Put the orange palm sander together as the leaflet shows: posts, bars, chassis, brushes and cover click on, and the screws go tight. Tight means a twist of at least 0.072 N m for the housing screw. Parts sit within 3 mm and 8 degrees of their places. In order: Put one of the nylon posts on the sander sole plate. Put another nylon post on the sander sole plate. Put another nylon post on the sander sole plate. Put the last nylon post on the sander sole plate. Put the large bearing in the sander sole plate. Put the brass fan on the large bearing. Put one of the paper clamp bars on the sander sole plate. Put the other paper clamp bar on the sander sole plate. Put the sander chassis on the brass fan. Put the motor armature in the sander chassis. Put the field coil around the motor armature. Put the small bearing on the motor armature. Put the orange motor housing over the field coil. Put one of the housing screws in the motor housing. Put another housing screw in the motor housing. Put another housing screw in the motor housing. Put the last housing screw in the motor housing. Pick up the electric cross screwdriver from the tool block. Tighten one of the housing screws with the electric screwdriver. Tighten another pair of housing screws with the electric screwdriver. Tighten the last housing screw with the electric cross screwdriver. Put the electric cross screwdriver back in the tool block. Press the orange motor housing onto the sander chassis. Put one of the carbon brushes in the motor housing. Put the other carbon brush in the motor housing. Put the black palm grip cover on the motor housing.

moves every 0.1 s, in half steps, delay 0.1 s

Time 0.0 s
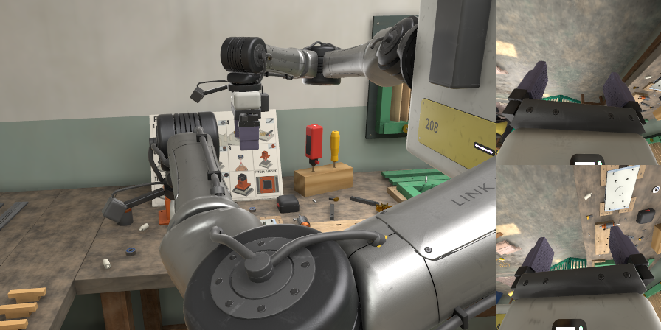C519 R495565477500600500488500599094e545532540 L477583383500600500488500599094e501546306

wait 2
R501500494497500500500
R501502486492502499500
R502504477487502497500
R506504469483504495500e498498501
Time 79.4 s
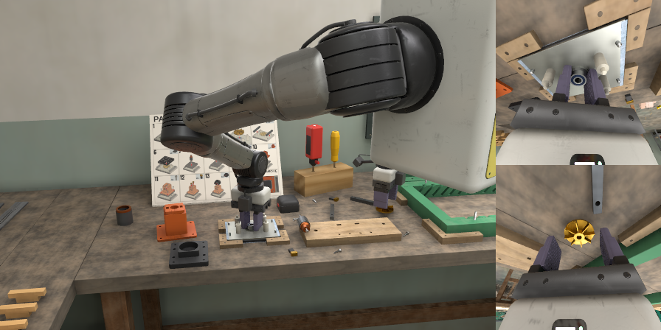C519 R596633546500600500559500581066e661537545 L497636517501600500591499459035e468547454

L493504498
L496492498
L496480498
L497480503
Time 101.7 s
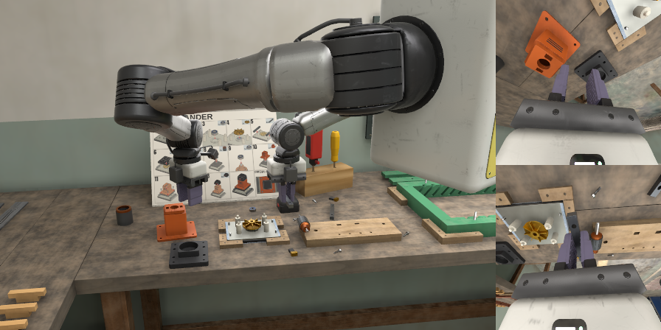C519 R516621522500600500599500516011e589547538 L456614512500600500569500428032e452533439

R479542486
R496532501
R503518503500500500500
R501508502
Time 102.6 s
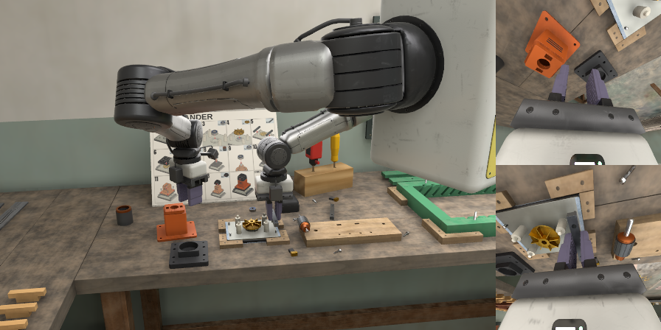C519 R512630519500600500600500510011e586552534 L457614512500600500569500428032e452533439

R501516504502500499500
R501520502
R500518500
R500512500
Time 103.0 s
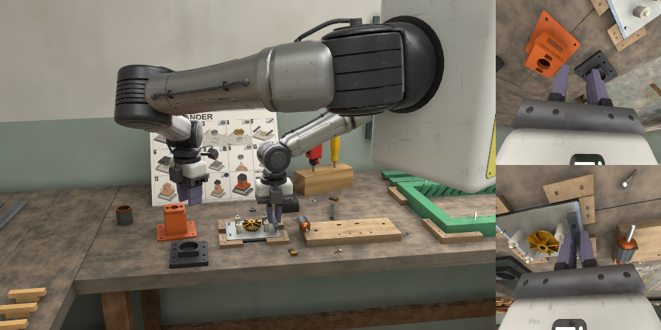C519 R512633520500600501600499510011e585554533 L457614512500600500569500428032e452533439

R500510500
R500512500
R503518497e496504495
R506520498
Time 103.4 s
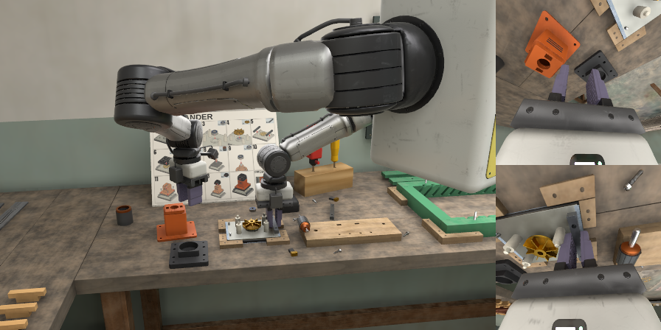C519 R512636520500600501600500510011e585555532 L457614512500600500569500428032e452533439

R507526497499500498500
R510532497
hold
hold
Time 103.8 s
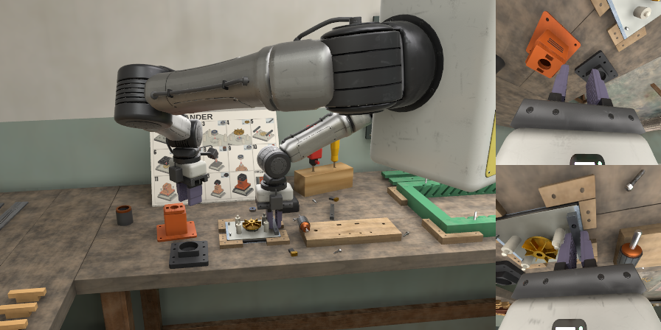C519 R512636520500600501600500510011e585555532 L456614513500600500569500428032e452533439

R506520498
R503508497
R502506499500500500500
hold
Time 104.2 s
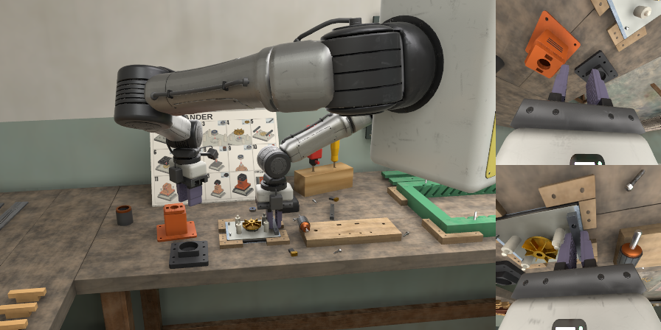C519 R512636520500600501600500510011e585555532 L457614512500600500569500428032e452533439

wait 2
R502506499500500500510
R502506499500500500504
hold
R502504499
R501500502
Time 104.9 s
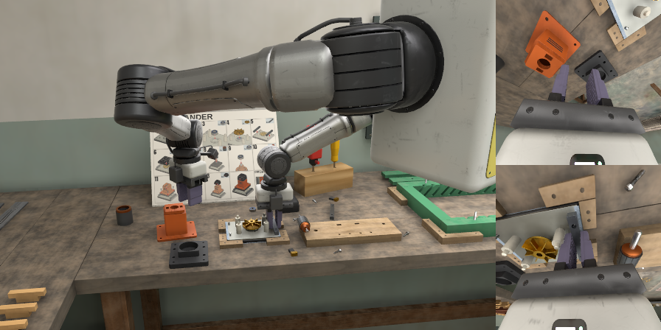C519 R512636520500600501600500510015e585555532 L457614512500600500569500428032e452533439

R500500500
hold
hold
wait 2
R500484500
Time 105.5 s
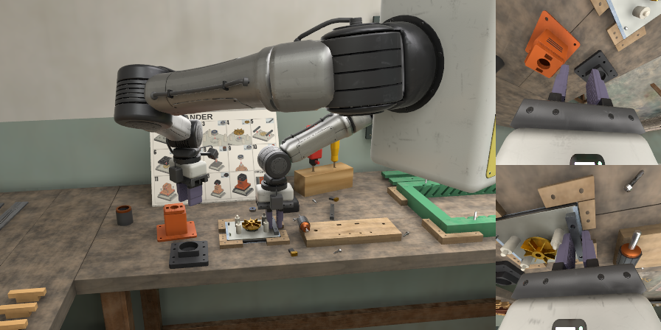C519 R512636520500600501600500510015e585555532 L457614512500600500569500428032e452533439

R502464499
R503448500
R504446502e506462521
R498454501e501468514
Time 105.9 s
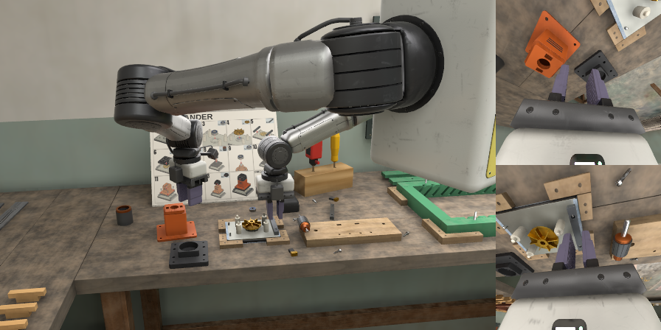C519 R513626520500600501600500510015e586550536 L457614512500600500569500428032e452533439

R496466501497500500500
R497482500
hold
hold
